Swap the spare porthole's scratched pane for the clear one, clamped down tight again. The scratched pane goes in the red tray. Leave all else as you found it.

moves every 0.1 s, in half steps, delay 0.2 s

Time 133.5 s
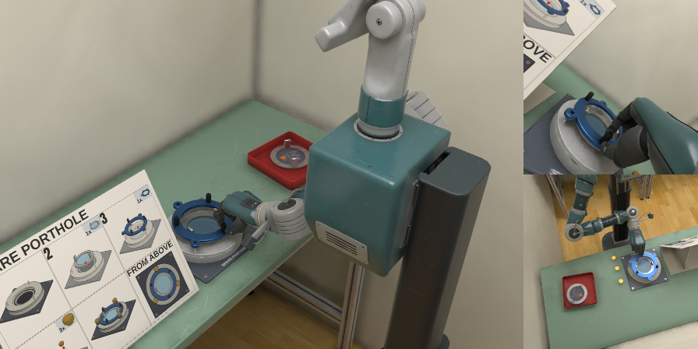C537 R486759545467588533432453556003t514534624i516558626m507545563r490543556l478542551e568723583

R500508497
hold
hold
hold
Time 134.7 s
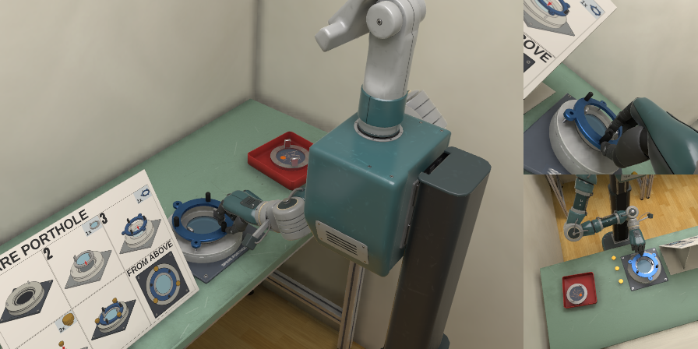C537 R486759545467588533432453556003t514534624i516558626m507545563r490543556l478542551e568723583

R501498496496502502500
R501500496493506504500
hold
R500498497499502501500
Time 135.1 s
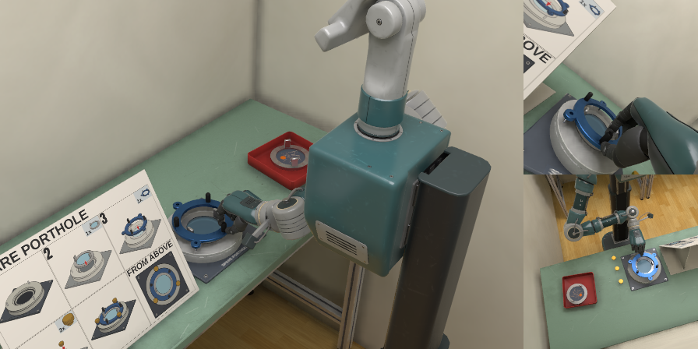C537 R486759545467589532433454558003t514534624i516558626m507545563r490543556l478542551e568724583

hold
hold
R501500496500498503500
R501502496
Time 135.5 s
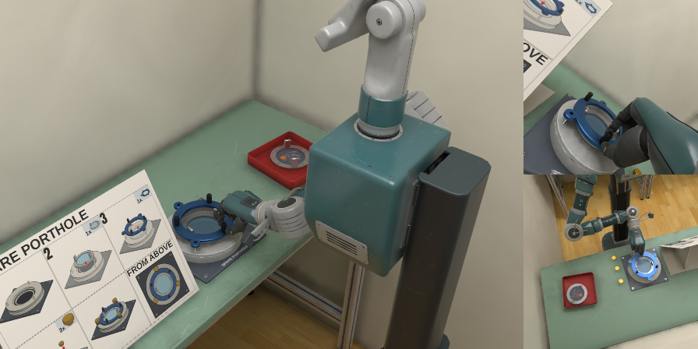C537 R486759545467589531434455560003t514534624i516558626m507545563r490543556l478542551e568724582

R503504497
R500506497501500501500
R500508497
R501508496
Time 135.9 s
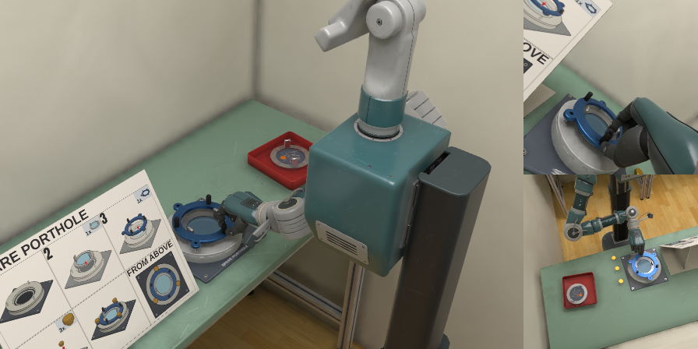C537 R486760545466589530434454560003t514534624i516558626m507545563r490543556l478542551e569724582

R501504496
hold
hold
R500502497e499496504
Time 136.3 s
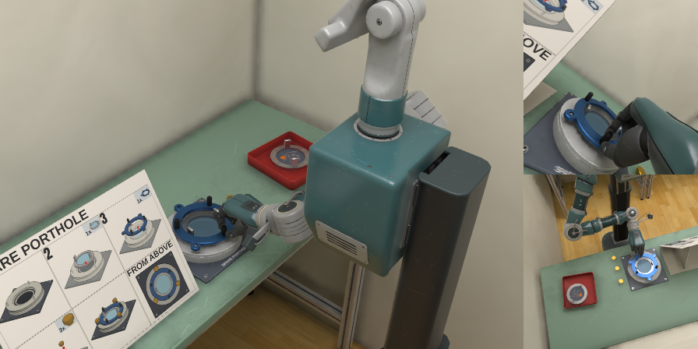C537 R486761545465589531434454559002t514534624i516558626m507545563r490543556l478542551e569725582

R500506497e499496504
R500508497499500499500
R500508497497500497500
R500506497496500496500
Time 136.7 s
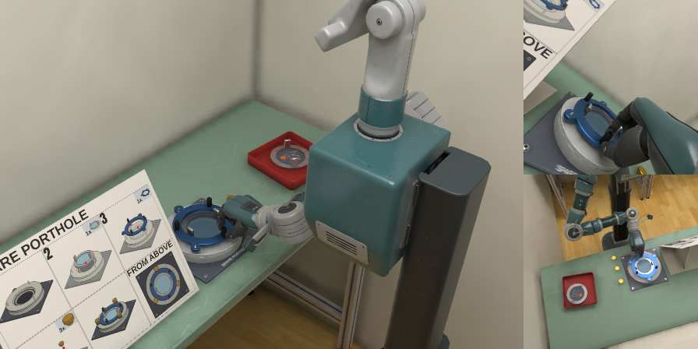C537 R486762545465589530434454559002t514534624i516558626m507545563r490543556l478542551e569724582

R500502497494500494500
R500500497
hold
hold
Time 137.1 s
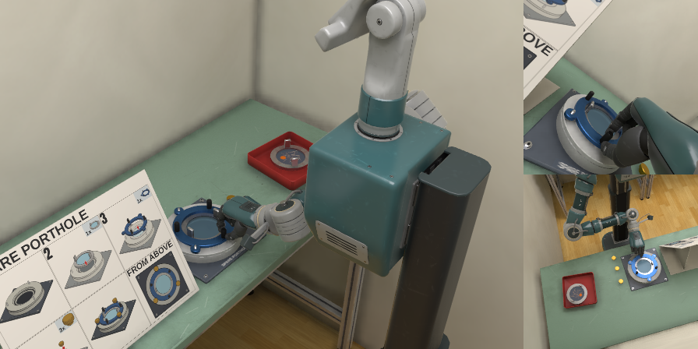C537 R486763545469591527433459561002t514535624i516558626m507545563r490543556l478542551e569724582

R500502497499500499500t501506498i501494498
Rt500499500i500499500
Ri500501500
Rt500498500i500501500
Rt500497500i500501499
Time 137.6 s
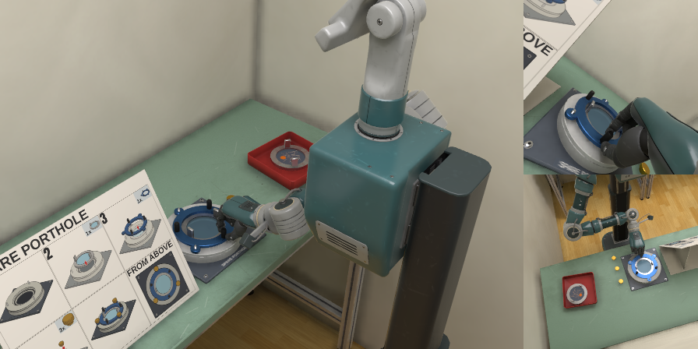C537 R486764545469592526432460562004t514534624i516561626m507545563r490543556l478542551e569724582

Rt500497500i499502499
Rt501491500i499509499m500499504r500500503l501498502
Rt501487500i500513500r500499504l501498503
Rt501484500i500516500m500498505r500498507l501498506
Rt500490500i500510500m499500506
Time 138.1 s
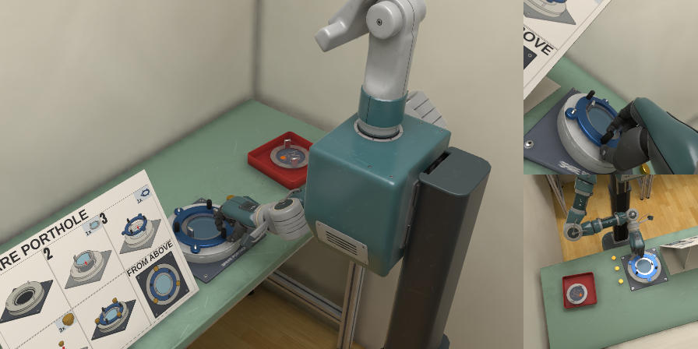C537 R486764545469591526432460561017t515525624i515569625m507544566r490542559l479540553e569724582

Rt500491500m499500506r500501503l500499503
Rt500492500m500501505r500500502l500500502
Rt500492501r500500502
Rt500492501m500500501l500500502
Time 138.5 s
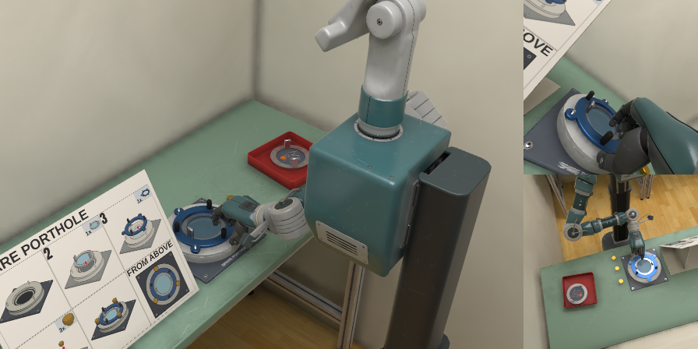C537 R486763545469591526432460562028t515519624i515579625m506543572r490541564l479539557e569724582

Rt500491501r500499501
Rr500499501
Rt500491500
Rt500490500
R503496497
R503484497t500490501
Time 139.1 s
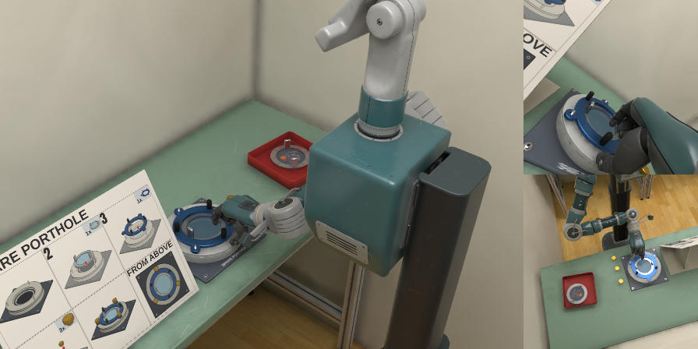C537 R486763545469591526432460562030t515516624i515579625m506543574r490540566l478539560e569724582

R500468497t500500501
R500458497t500506500
R500458497e489486512
R500462497
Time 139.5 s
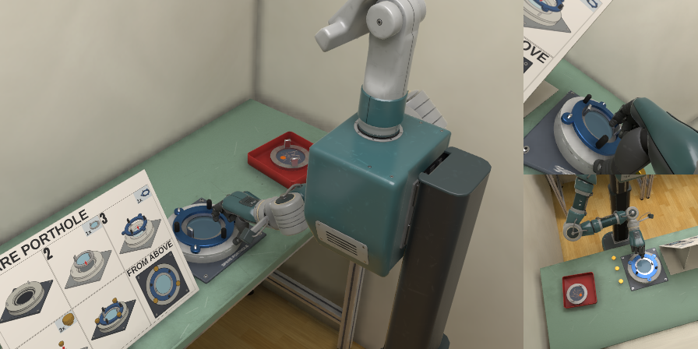C537 R486758545469591526432460562036t515510625i515579625m506543574r490540566l478539560e568723583

R500474497t500502500
R501488496
hold
R500498497
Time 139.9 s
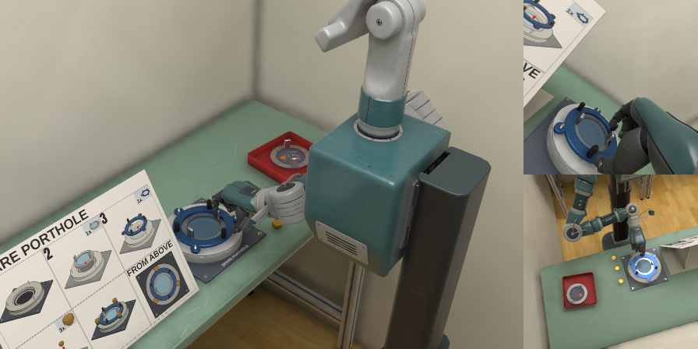C537 R486753545469592526432460561032t515514624i515579625m506543574r490540566l478539560e567721584

hold
Rt500499500i500502501m500500501
Rt500494501i502508502m499501512
Rt500484501i505515501m499512533
Rt500478499i506521498m499542546
Rt500481497m501554536
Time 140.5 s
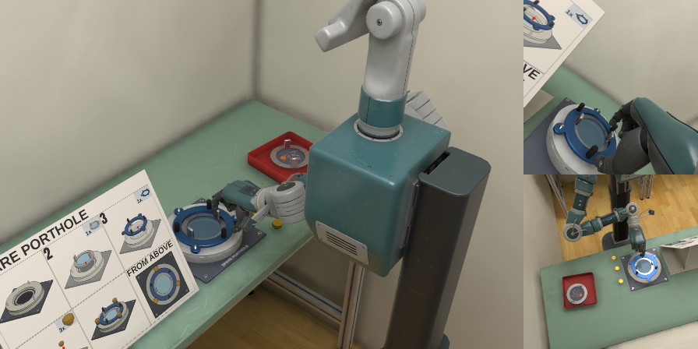C537 R486752545469591526432460561036t515512625i515583626m506543578r490540566l478539560e567721584

Ri504510498m501547515
Rm501526502
hold
hold
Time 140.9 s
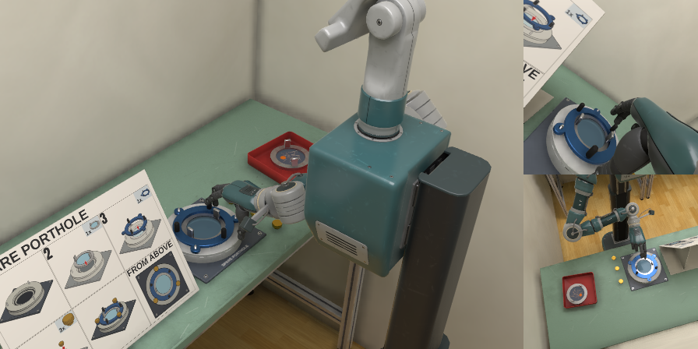C537 R486752545469591526432460561096t515489623i522604625m506596626r490540566l478539560e567721584

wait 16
R501498499t500502501m500499500
R503484500501498499500t500512502i500494501m500494500
R509472503500496497500t500517502i500489501m500488500
R527480518496486490500i500487501m500489500
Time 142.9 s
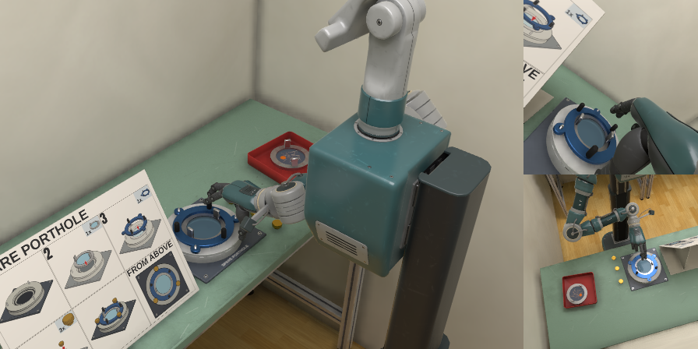C537 R486752545469592526432460561096t515489623i523605624m506606626r490540566l478539560e567721585

R546498533493478485500t500509500i500489500m500489500
R557506544491472480500t500509500i500489500m500489500e603414552
R559506543490470479500t500511500i500490500m500488500e606402543
R557506541490470479500t500510500i500489500m500488500e607398530
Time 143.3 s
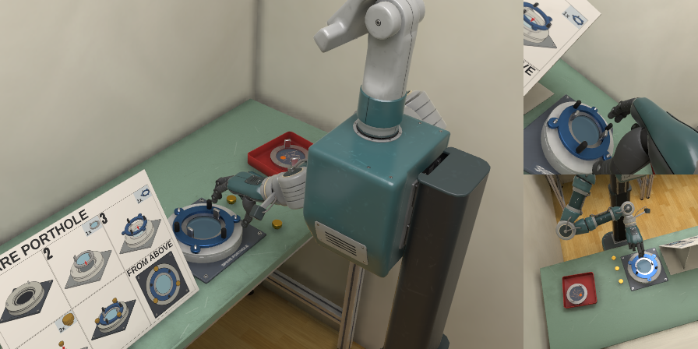C537 R491749549473594522425465556072t515505625i523591626m506593626r490540566l478539560e575714590

R556506540490470479500t500498500i500501500m500499500
R559508540490472479500t501503499i500498499m500497499r500500499l501500499
R557508541490472479500t500500499i500497500m500497500r500501500l501500500
R556516540491472480500t500504500m500495500r500500501
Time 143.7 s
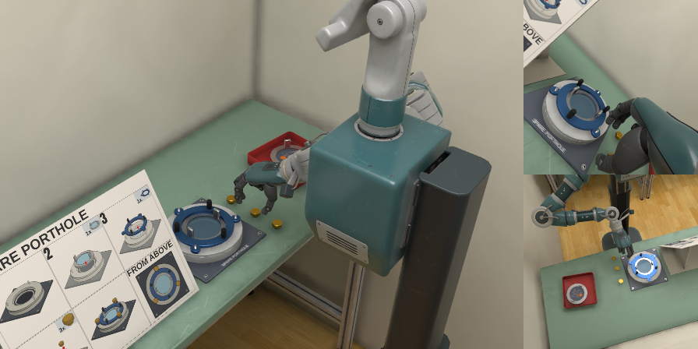C537 R503751558484598510410481540050t515515625i523580626m506580626r490540566l478539560e595695597

R550522537491474483500t500503500i500495500m500496500r500500501
R534538525493482487500t500504500i500499500m500498500r500500499
R517550511t500501500i500498500m500498500r500500499
R504552501500498497500t500502500i500498500
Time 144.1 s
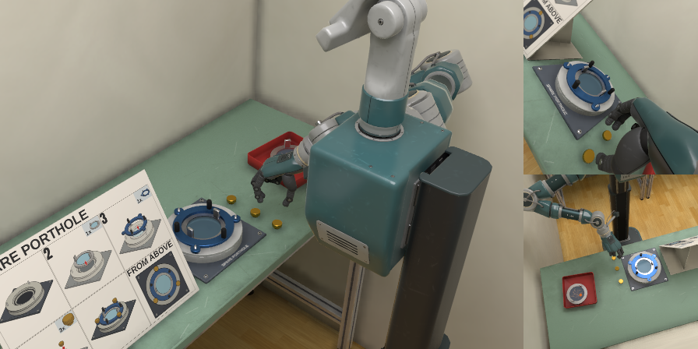C537 R515755566497600502403497523044t515517625i523576626m506576625r490540566l479539560e611681595

R500546497t500501500i500499500
R500534497t500501500
R500524497t500499500
R500512497
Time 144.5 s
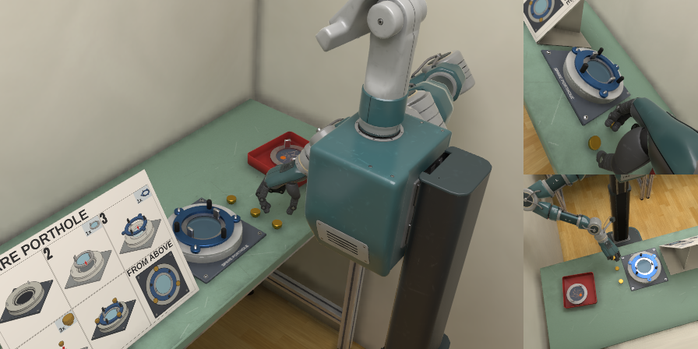C537 R517766568500600500402500519040t515520624i523574626m506574625r490540566l479539560e610684594

R500504497
R500500497
hold
R500502497
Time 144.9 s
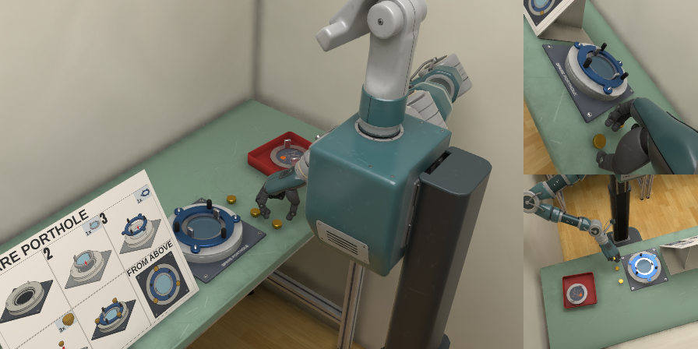C537 R517768568500600501402500519041t515519624i523574626m506574625r490540566l479539560e610685594

R500510497
R498520496500498500500
R498526496
R499526499
R500520500
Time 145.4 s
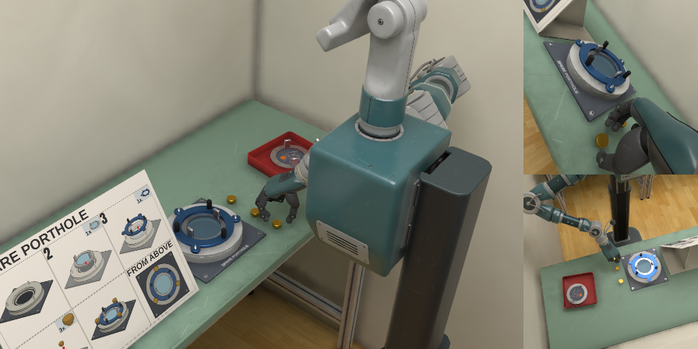C537 R517772568500600500402500518041t515519624i523574626m506574625r490540566l479539560e609687594

R500514497
R500508497
hold
hold
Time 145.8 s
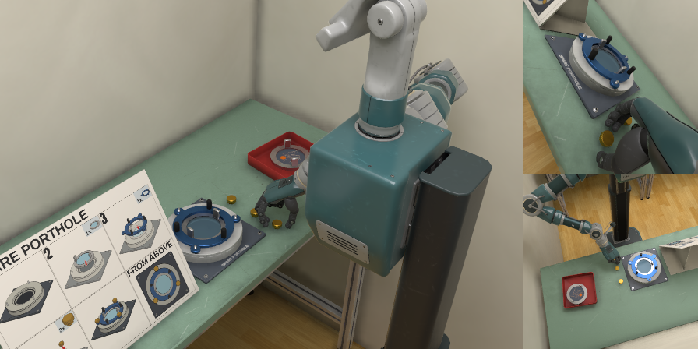C537 R517775568500600500402500518041t515519624i523574626m506574625r490540566l479539560e608688594

Rt500501500
Rt500503500i500497500m500497500
Rt500505500i500495500m500495500
Rt500505500i500495500m500495500
Rt500505500i500494500m500495500
Rt500504500i500494500m500495500
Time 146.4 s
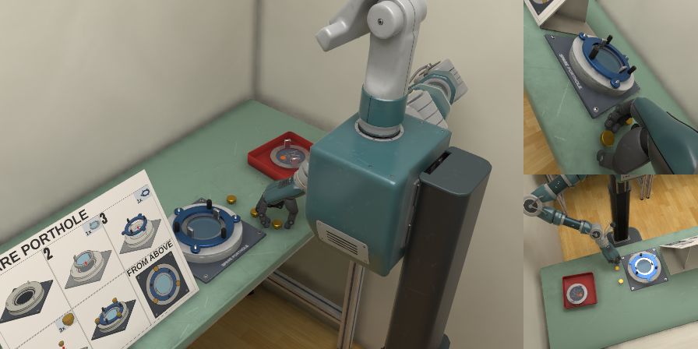C537 R517775568500600500402500519032t515523624i523570626m506570625r490540566l479539560e608688594

Rt500504500i500494500m500495500
Rt500505500i500494500m500495500
Rt500505500i500496500m500495500
Rt500500499i500499500m500495500
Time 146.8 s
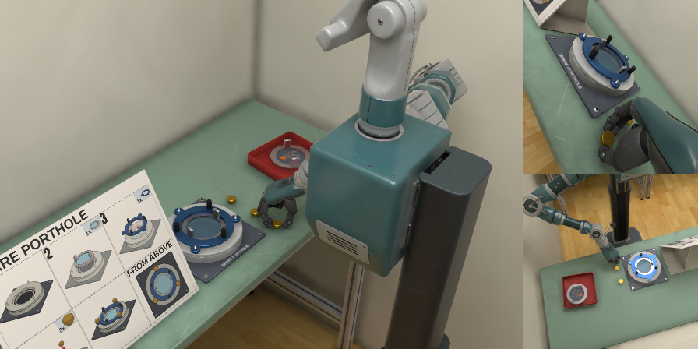C537 R517775568500600500402500519023t515527625i523564626m506564626r490540566l479539560e608688594

Rt500504499i500496499m500499499
Rt501510498i499494498m500497498r500500499l500501499
Rt501514497i499493498m500496498r500500497l500500497
R500496497l501500497
R500482497i499493498r500500497l501500497
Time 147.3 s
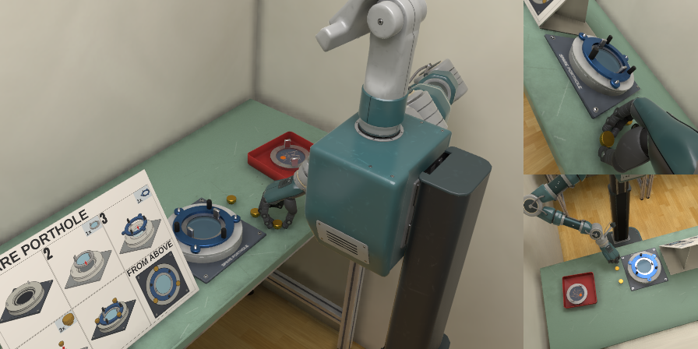C537 R517775568500600500402500519020t515527625i524562626m506562625r490540565l479539559e608688594

R500464497500496500500r500500497l501501497
R500442497499492501500
R498424496499490501500r500500497l500500498
R487412488500482503500l500500498
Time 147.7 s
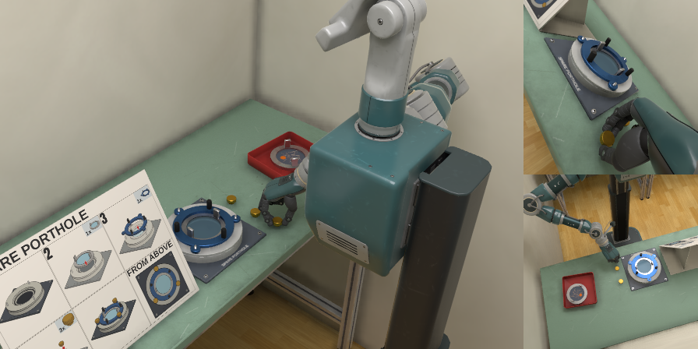C537 R517770568500600500401500517019t515528625i524562626m506562625r490540561l479540555e610685594

R470416474500472503500r500501497l500500498
R441446457500458503500e452496521
R417478442499448501500e413516533
R404496436499442504500t502512497i499492498m500495498r500501499l500501499e388520534
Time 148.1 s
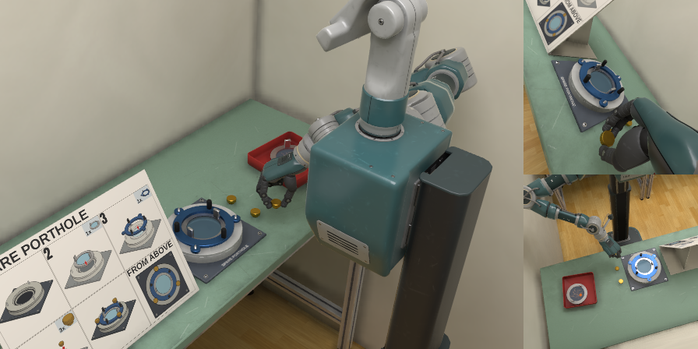C537 R514756566498600500400498505019t515528625i524562626m506562625r490540558l479540553e612680595

R402500431499442504500t502514496m500494497e382518528
R407500433499444504500t503515496i498491497r500501499l500501499
R409498433499444504500t503516496r499501499l500501499
R417498439499448504500r499501499
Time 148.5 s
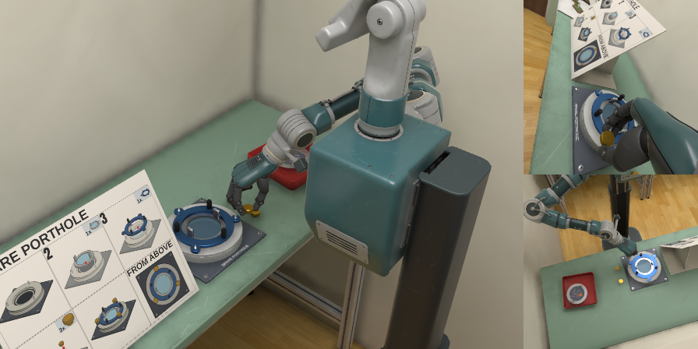C537 R494753552496600498408496462018t515528624i524562626m506561625r490542557l478541551e583684602

R422498445499452504500
R433500452499460504500
R444504457499466504500
R461516471499476504500
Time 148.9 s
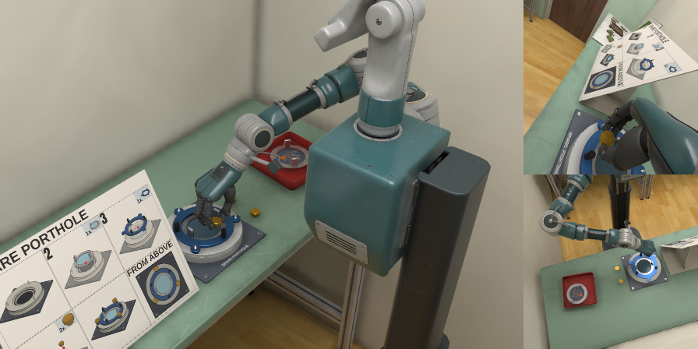C537 R477753540496600495427493432018t516528625i524562626m506561625r490542556l478542551e561685601

R478528482500484503500
R491532492
R497526494t501511497i499492498m500496499r500501500
R500516497
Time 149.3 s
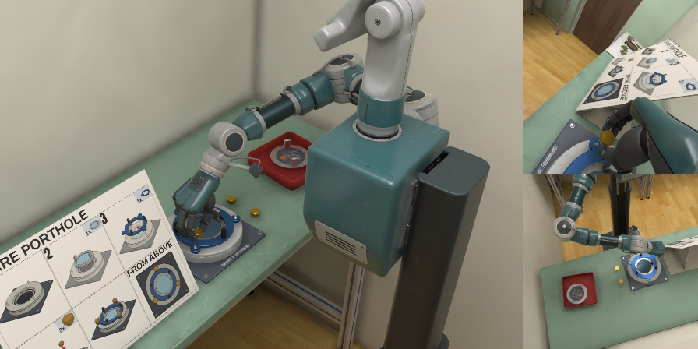C537 R470756535495600493438491422018t516528625i524562626m506561625r490542556l478542551e554689598

hold
hold
hold
R500504497e497496500
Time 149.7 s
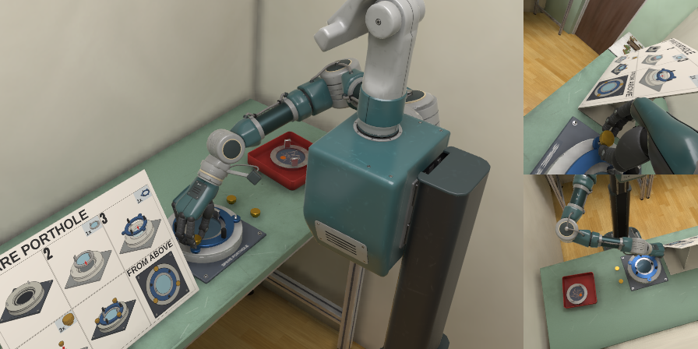C537 R469760535494600493439491421019t515528625i524562626m506561625r490543556l478542551e553691597

R499510499
R499512499
R500512497
R501508499
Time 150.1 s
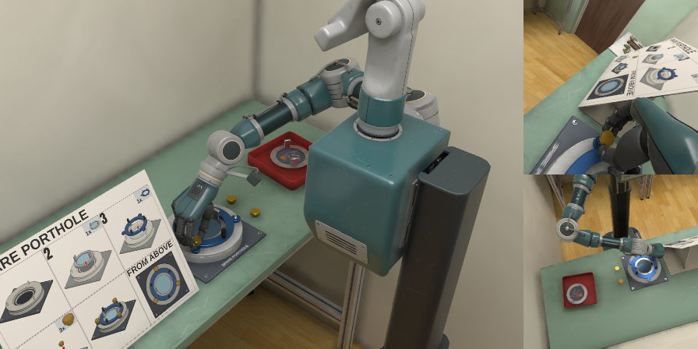C537 R469761535494600493439491421019t515528625i524562626m506561625r490543556l478542551e552690597

R501506499500504500500
R501508499498526496500t502513497i498492497
R503508497497550494500t503514496i498491497m500495498e528526499
R503506497497566494500t503516496i498490497m499494498e545566488
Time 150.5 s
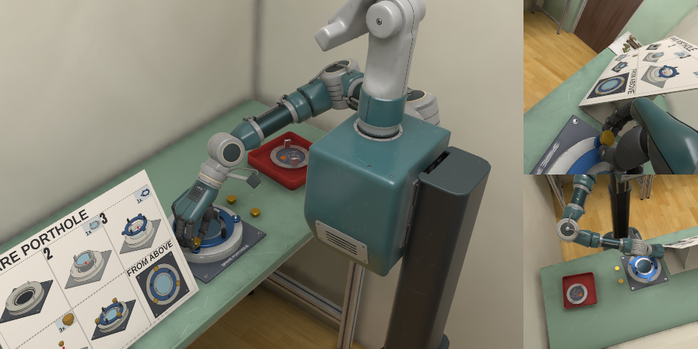C537 R469762535494600493434491426018t515528624i524562626m506561625r490543556l478542551e553691597

R504506498496574496500m499494497e556598473
R504508498496582496500
R503508500496590493500t504515496
R501506499496596493500
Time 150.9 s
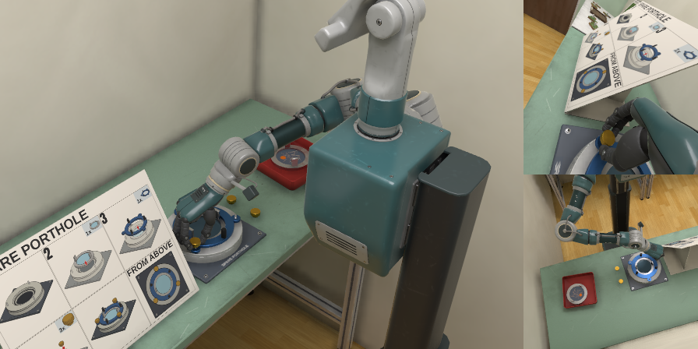C537 R469763535495600493406493466018t515529624i524562626m506561625r490543556l478542551e562706593

R501506499494598494500
R501506499496592496500
R501506499497580494500
R501504499498558496500
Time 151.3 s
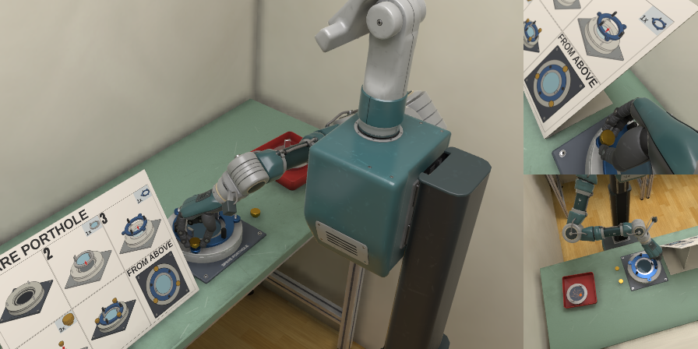C537 R469762535494600492405497531018t516529624i524563626m506561624r490543556l478542551e561721583

R503498497500530497500
R503496497
Rt502515496i498489496m500495499
hold
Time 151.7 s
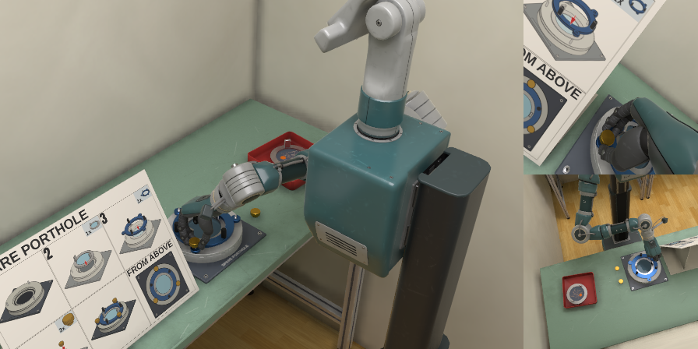C537 R469762535495600493416499554018t516529624i524563626m506561624r490543556l478542551e557727578

R500498497
hold
Rt501508498i499494498m500498499
Rt501500500i500500501m500500499
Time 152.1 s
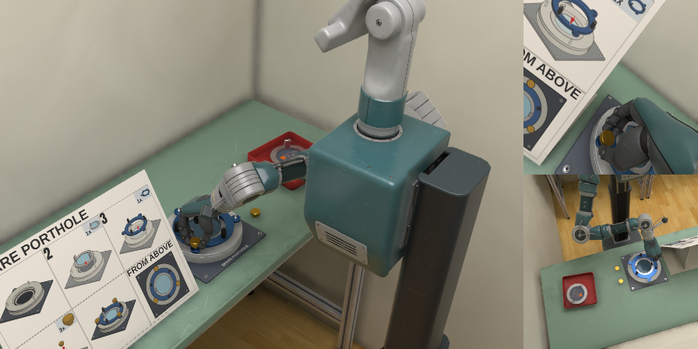C537 R469762535495600493416499554018t516529624i524562626m506561625r490543556l478542551e557727578

Rt500499500i500501500m500501500
Rt500499500i500501500m500502500
Rt500498500i500502499m500502500
Rt500498500i500503500m500503500
Rt500493499i499509499m500509500r500498504l500499503
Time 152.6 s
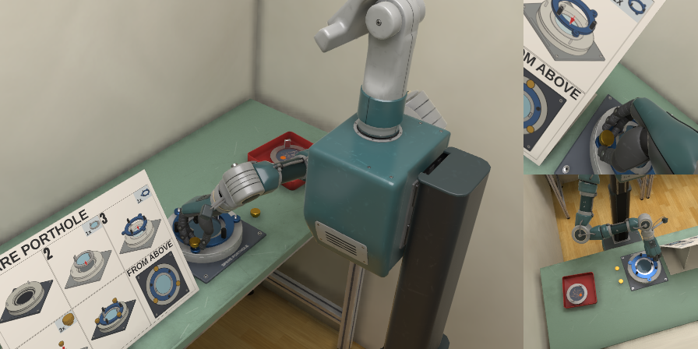C537 R469762535495600493416499554022t516527625i525565626m506563625r490543556l478542551e557727578

Rt499492500i499509500m500511500r500499503
Rt499495500r500498506l501498506
Ri500502500m501503500r500499505l500499504
Rm501501500r500500504l500500503
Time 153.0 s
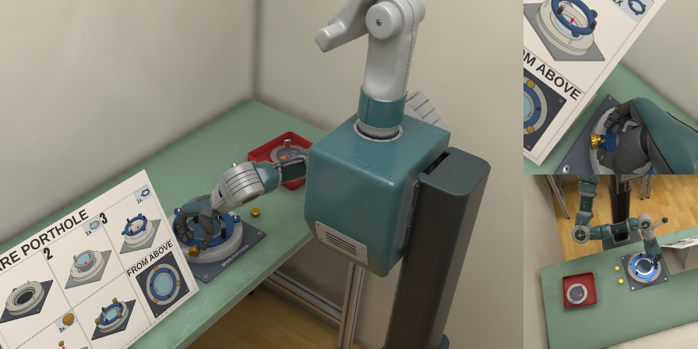C537 R469762535494600493416499554039t515520624i524574626m506573625r490542559l478541553e557727578

Rr500500502l500500502
R507500493r500500502
R518500484l501500501
R527500487r500500502l501500501e514498505
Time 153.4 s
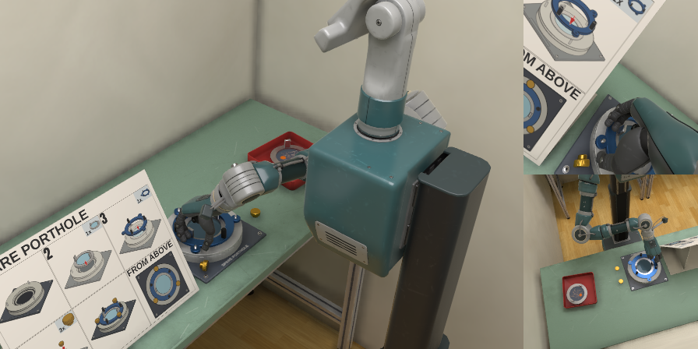C537 R469762535494600493416499554041t515519624i524574626m506574625r490541564l478540558e557727578

R526500502
R523498514
R524500512
R523500502
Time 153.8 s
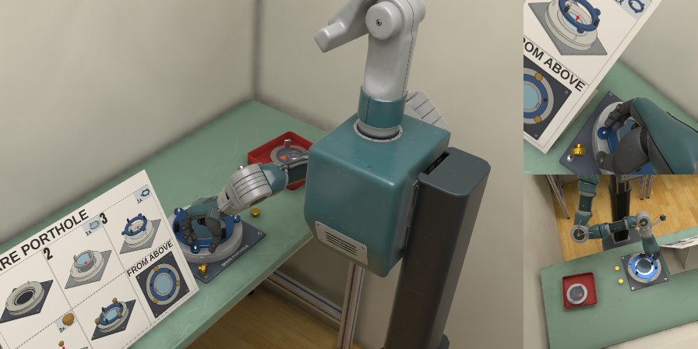C537 R474762535494600493416499554041t515519624i524574626m507575625r490541566l479540559e561726579

R520500494
R514500483
R508500477
R502500472
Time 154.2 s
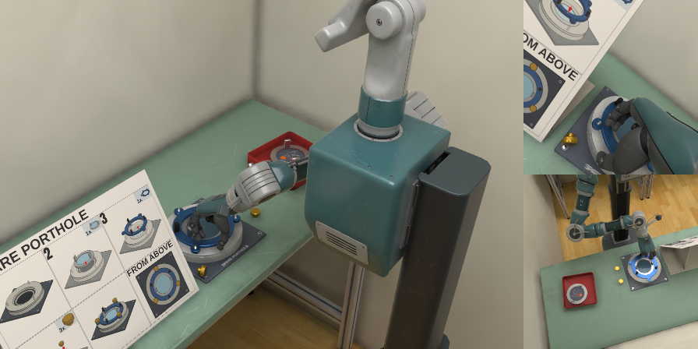C537 R478762535494600493416499554041t515519624i524574626m507575625r490541566l479540559e564726580

R495500468
R487500468
R481500471
R477500478
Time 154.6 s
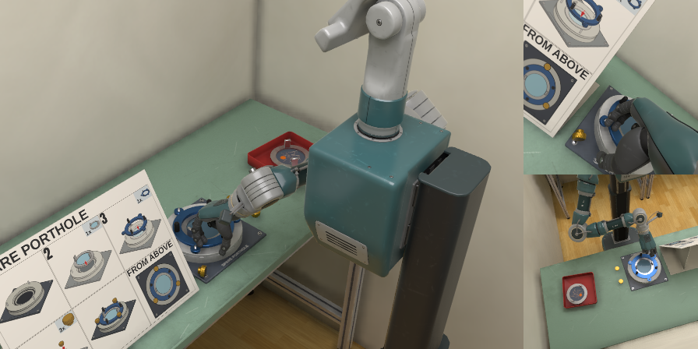C537 R478762530494600493416499554041t515519624i524574626m507575625r490541566l479540559e561729576

R476500485e472500492
R476498493
R480498503
R486500509
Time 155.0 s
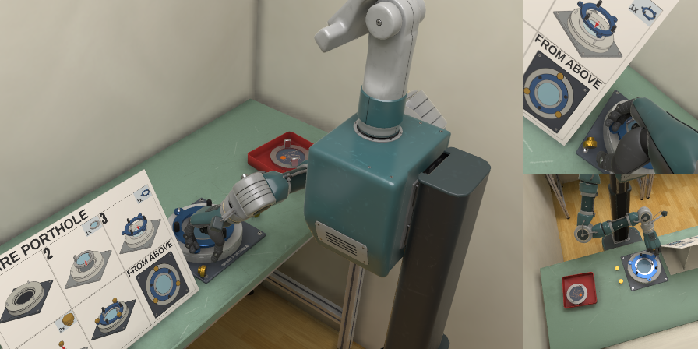C537 R474762526495600493416499554041t515519624i524574626m507575625r490541566l479540559e556730574

R493500516
R500500523
R508498527
R515498525
